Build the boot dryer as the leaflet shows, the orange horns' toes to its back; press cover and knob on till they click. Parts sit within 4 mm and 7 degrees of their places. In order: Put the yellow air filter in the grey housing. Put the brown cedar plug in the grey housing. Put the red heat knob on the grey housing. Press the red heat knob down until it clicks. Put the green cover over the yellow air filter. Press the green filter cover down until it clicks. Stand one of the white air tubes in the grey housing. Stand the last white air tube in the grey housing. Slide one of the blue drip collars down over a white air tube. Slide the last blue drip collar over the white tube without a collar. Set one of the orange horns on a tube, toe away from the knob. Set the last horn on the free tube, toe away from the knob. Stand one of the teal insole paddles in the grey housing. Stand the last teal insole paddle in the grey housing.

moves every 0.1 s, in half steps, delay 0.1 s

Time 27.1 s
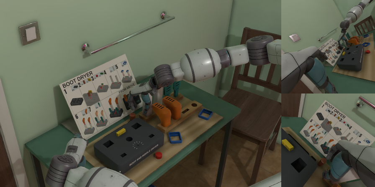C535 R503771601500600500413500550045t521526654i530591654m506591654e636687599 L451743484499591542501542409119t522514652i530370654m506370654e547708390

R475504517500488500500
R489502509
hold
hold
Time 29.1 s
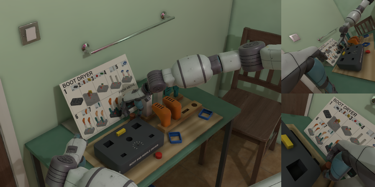C535 R495781601500600500409500542039t522529653i530589654m506589654e628691592 L450743484500591542501542409119t522514652i530370654m506370654e547708390

Rt500503500i500496500m500496500
Rt500504500m500496501
Rt500504500i500496501m500496501
Rt500504500i500496500m500495500
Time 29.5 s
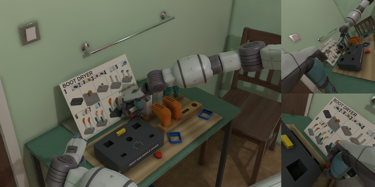C535 R495781601500600500409500542030t522533653i530584654m506584655e628691592 L451743484500591542501542409119t522514652i530370654m506370654e547708390

Rt500504500i500495500m500494500
Rt500504500i500494500m500494500
Rt499499500m500500499
Rt500511497i500494498m500496498
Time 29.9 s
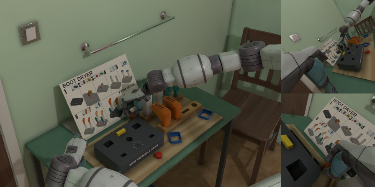C535 R495781601500600500409500542023t522535654i530579655m506579655e628691592 L450743484500591542501542409119t522514652i530370654m506370654e547708390

Rt502524492i500488495m500493496
Rt503526492i500488495m500492497
R500498500t502521493i500489496
R500484500i499488496
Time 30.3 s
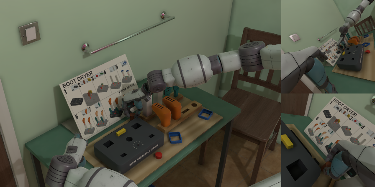C535 R495781601500600500409500542019t522538653i530578654m505579654e628691592 L450743484500591542501542409119t522514652i530370654m506370654e547708390

R500468500t502521494
R500450500
R500438494500502500500
R499424477500506500500e505466518
